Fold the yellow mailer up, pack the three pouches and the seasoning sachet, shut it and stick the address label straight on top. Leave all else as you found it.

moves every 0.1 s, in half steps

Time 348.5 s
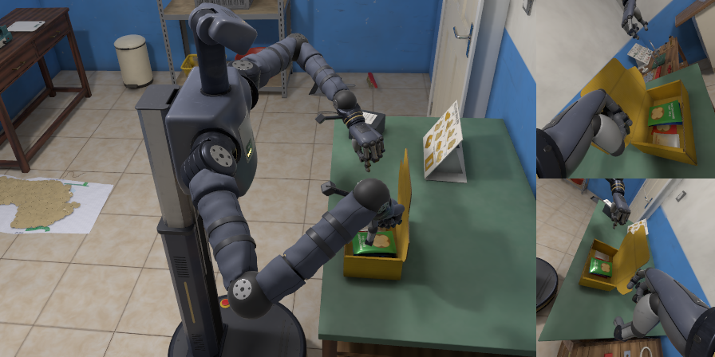C537 R555720482500600500546500589040t515509615i515584617m506543574r490540566l479539560e484707427 L564740575518591462463542583000t521456580i517452624m507457574r490460566l478461560e515688684

L491464443465490482500e489574496
L493466464469488481500e476578499
L498470479473484482500e468578497
L499470485473482480500e460584494
L501466486472482478500e454594486
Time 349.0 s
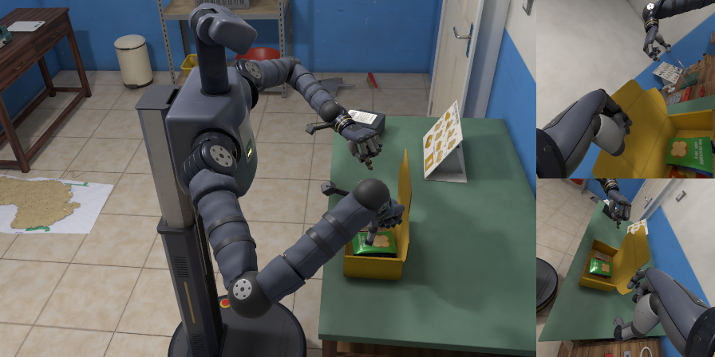C537 R555720483500600500546500589040t515509615i515584617m506543574r490540566l479539560e484707427 L564730566539573443463568563000t521456580i517452624m507457574r490460566l478461560e508709683

L502462488472480478500e446608474
L504462493472480480500e440612463
L504462493472480480500e439610450
L502462492472480478500e438608436
L502462490472480478500
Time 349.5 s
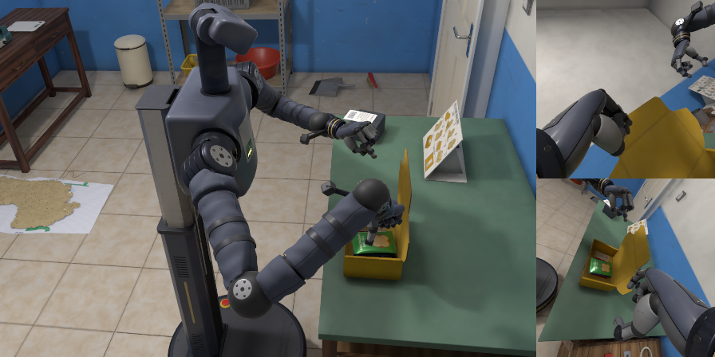C537 R555720483500600500546500589040t515509615i515584617m506543574r490540566l479539560e484707428 L565719563561547436469588535000t521456580i517452624m507457574r490460566l478461560e493737672

L504462491472482480500
L503474495481486486500
hold
hold
L500500500
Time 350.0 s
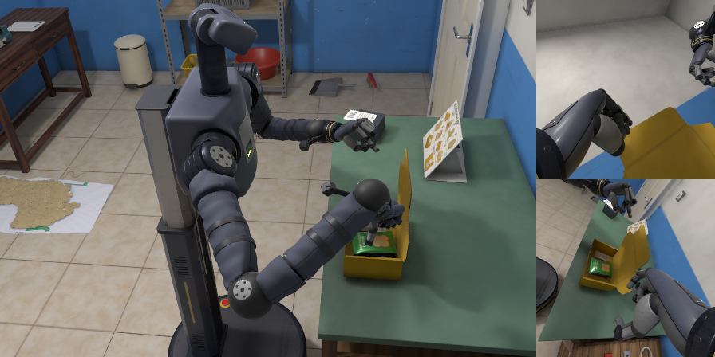C537 R555720482500600500546500589040t515509615i515584617m506543574r490540566l479539560e484707428 L566714562569534437474594523000t521456580i517452624m507457574r490460566l478461560e484751659

hold
Rt500499502i500502502m500500503
Rt501493506i502509506m499502517
Rt499486508i504516508m499521540
Rt500483506i505517505m500545544
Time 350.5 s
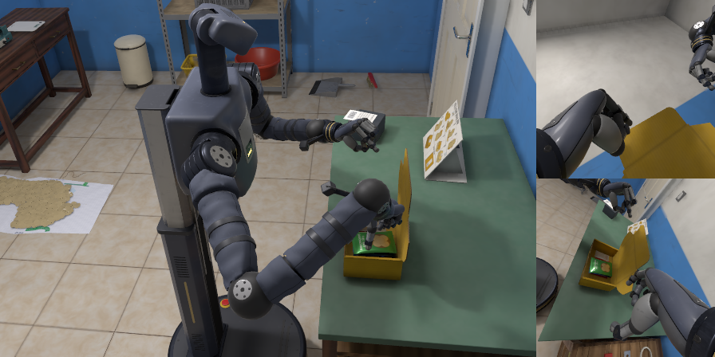C537 R555720482500600500546500589063t515498623i518599624m505554606r490540566l479539560e484707428 L566714562569534437474594523000t521456580i517452624m507457574r490460566l478461560e484751659

Rt499488502i506507502m501554531
Rt501493499i505504499m501538511
Rt500497499m501522500
Rm500509499
hold
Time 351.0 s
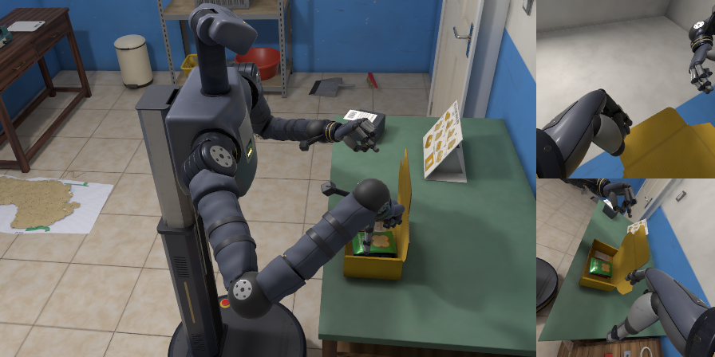C537 R555720482500600500546500589096t515488623i524606624m506606626r490540566l479539560e484707427 L566714562569534437474594523000t521456580i517452624m507457574r490460566l478461560e484751659

hold
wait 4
Rt500512502i500488502m500494500 L532492492493498492500
Rt500517502i500483502m500488500 L564484485487496485500
Rt500515501i500485501m500489500 L577484481483496482500
Rt500504500i500496500m500489500 L577490481484496480500
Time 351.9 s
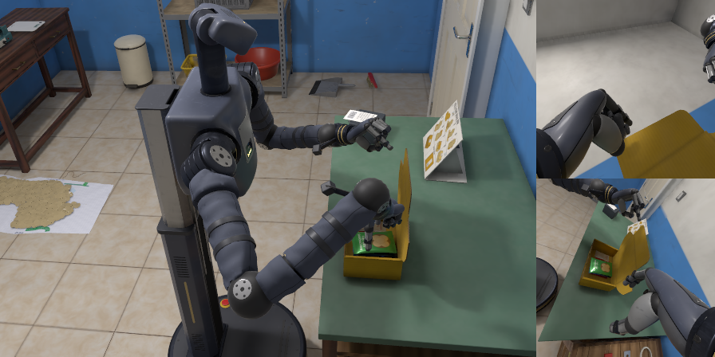C537 R555720483500600500546500589075t515503625i524590626m506595626r490540566l479539560e484707427 L577711559573523436483597515000t521456580i517452624m507457574r490460566l478461560e488756647

Rt500503500i500497500m500495500 L577500485486494481500
Rm500495500 L572512488487496485500
Rt500504500i500499500m501500500 L544524493491498492500
Rt500511500i500496500m500496500r500500498l500501498 L515528499
Rt500502500i500499500m500498500r500500499l501500500 L498524502
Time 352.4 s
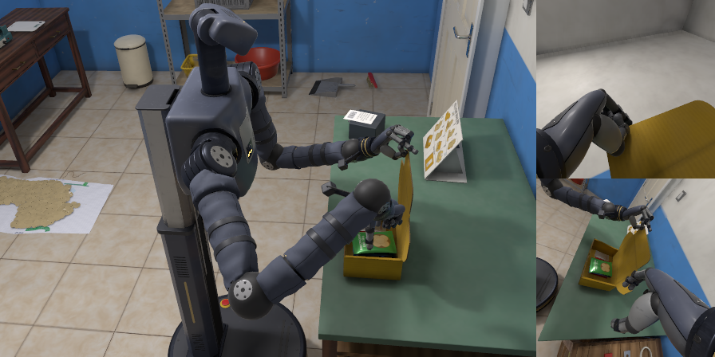C537 R555720482500600500546500589064t515509625i524587626m506589626r490540566l478539559e484707427 L592714557577509436493600505000t521456580i517452624m507457574r490460566l478461560e490762627

Rt500510499i500494500m500492499r500500498l501500499 L491516502
Rt500494500i500502500m500500499r500500501l500500501 L483510503
Rt500494500m500502500l500500501 L475506503
L469504504
L464506505
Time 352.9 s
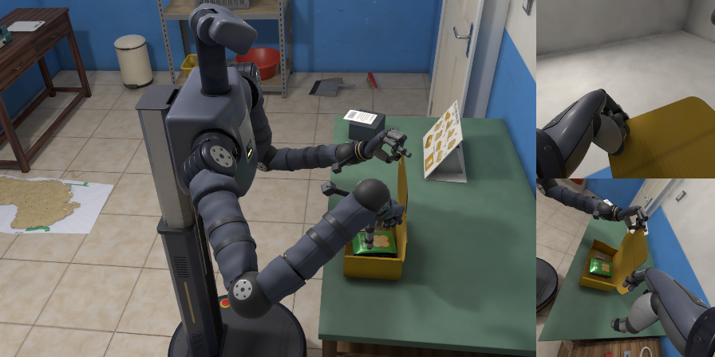C537 R555720482500600500546500589065t515507625i524587626m506587625r490540566l479539560e484707428 L586717557577509437493600505000t521456580i517450625m507457574r490460566l478461560e484763627

L462510506500502500500
L460514506502504500500
L464520507507510506500
L468528506512514513500i500504499
L476536505517518518500i501508497
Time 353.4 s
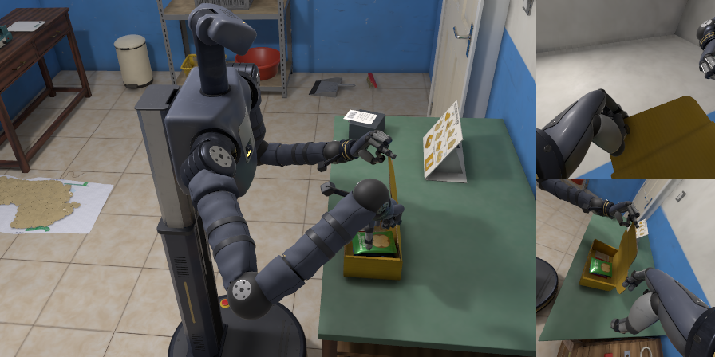C537 R554719482500600500546500589066t515507625i524587626m506587625r490540566l479539560e484707428 L575720559572514432490599510000t521456580i516443627m507457574r490460566l478461560e478761637

L483544505520520523500i502512496
L493556503526520524500i503516496m499499500
L504566501528520524500i503517495
L513556499526520522500i502512496
L513546499527518520500
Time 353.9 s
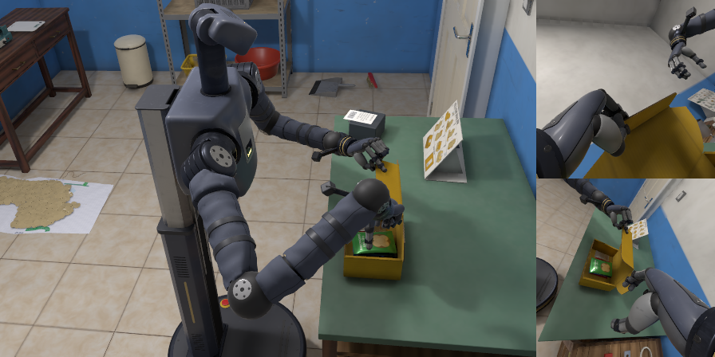C537 R555720483500600500546500589066t515507625i524587626m506587625r490540566l479539560e484707427 L572731559554541426476591533000t521456581i516445627m506456574r490460566l478461560e491746663

L515544497528512520500i502516495
L520538494527506520500i503518494
L524532495523504515500t499499499
L526526501520500512500i502509496
L517516506i501509496
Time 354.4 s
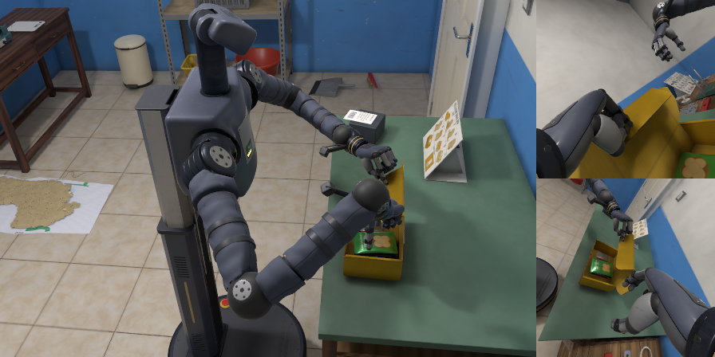C537 R555720482500600500546500589066t515507625i524587626m506587625r490540566l479539560e484707427 L576740558542563434466578553000t521456580i519457623m506456574r490460566l478461560e509727672

R502500502 L503504505502500500500i501507497
L485488501489500492500t501500500
L475472503477500485500t501499500i498504498
R498500498 L479468504475496484500i496501499
L487470501479490485500i497503499
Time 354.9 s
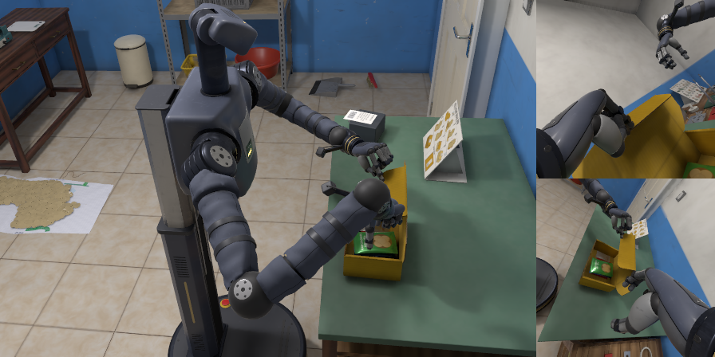C537 R555720483500600500546500589066t515507625i524587626m506587625r490540566l479539560e484707428 L573736559547551428472586543000t521457581i519458622m506456574r490460566l478461560e499737669

L492470500481488486500i498501499
L496468501481488486500i498500500
L500458500481486486500i499500500
L502450500482484486500i498499500
L502466500489490492500i498498501
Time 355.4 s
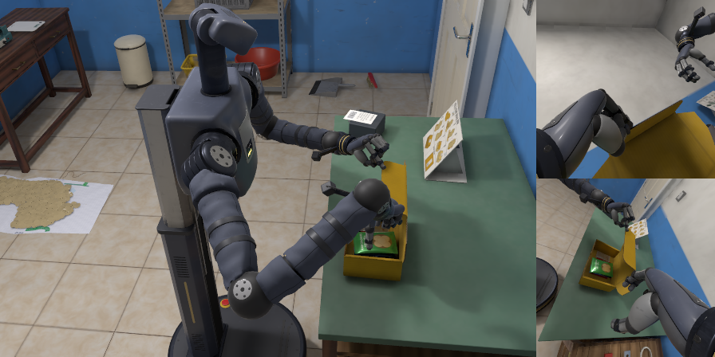C537 R555720482500600500546500589066t515507625i524587626m506587625r490540566l479539560e484707427 L572725559561532428480595524000t521456580i518458622m506456574r490460566l478461560e486752657

L502488500i499495502
L502498500498500498500
hold
Li500499500
hold
